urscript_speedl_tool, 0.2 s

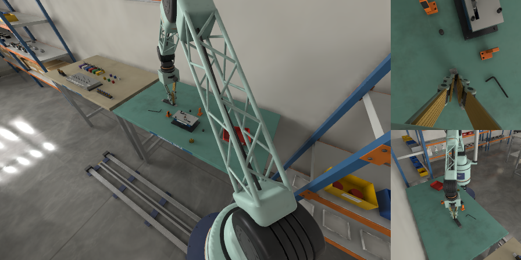R -175 645 893, 1 100 -1, -83 0 -56, 9. Base. Head -21 48. Camera 686, 0 74 67, 100 0 0

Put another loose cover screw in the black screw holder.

speedl(in_tool([-0.001, 0.000, 0.006, 0.00, 0.00, 0.00]), a=5)
rq_move(246)
set_base([0.000, 0.000, 0.00])
set_head([0.00, 0.00])
